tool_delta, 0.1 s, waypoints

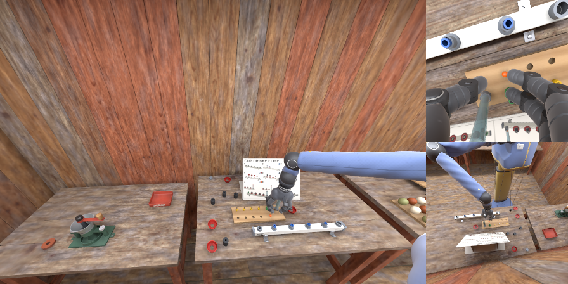R 380 779 543, 0 100 1, -96 0 27, 28, tips 0 -26 177, 15 24 178, -15 25 178. Base. Camera 890, 0 50 87, 100 1 0

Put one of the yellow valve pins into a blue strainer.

R504624510500500516499t500500500i500500500m500499500 B500500500
